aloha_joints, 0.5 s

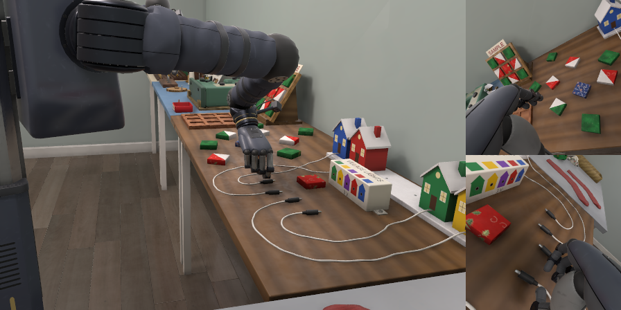R joints 84 1 -114 74 -93 103 -4, 493 -62 21, 1 -3 -100, -21 -98 3, 14, tips 17 26 106, 17 68 108, 6 43 74, -10 40 66, -22 39 60. L joints 41 58 -14 118 58 -97 31, 506 343 256, 0 0 -100, -100 0 0, 96, tips 15 12 123, 21 -106 124, 4 -106 125, -13 -107 122, -28 -104 102. Torso joints 686. Camera -150 -888 412, 53 79 -30, 83 -55 2
[0.707, 1.015, -0.236, 2.066, 1.008, -1.699, 0.543, 1.00, 0.015, 0.012, 0.123, 0.021, -0.106, 0.124, 0.004, -0.106, 0.125, -0.013, -0.107, 0.122, -0.028, -0.104, 0.102, 1.465, 0.024, -1.991, 1.284, -1.622, 1.805, -0.069, 0.15, 0.017, 0.026, 0.106, 0.017, 0.068, 0.108, 0.006, 0.043, 0.074, -0.010, 0.040, 0.066, -0.022, 0.039, 0.060, 0.686]

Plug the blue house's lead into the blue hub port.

[0.706, 1.015, -0.236, 2.066, 1.008, -1.699, 0.543, 1.00, 0.015, 0.012, 0.123, 0.021, -0.106, 0.124, 0.004, -0.106, 0.125, -0.013, -0.107, 0.122, -0.028, -0.104, 0.102, 1.430, 0.014, -2.011, 1.251, -1.645, 1.776, -0.078, 0.04, 0.018, 0.031, 0.106, 0.019, 0.058, 0.108, 0.006, 0.044, 0.074, -0.010, 0.040, 0.066, -0.021, 0.039, 0.060, 0.686]
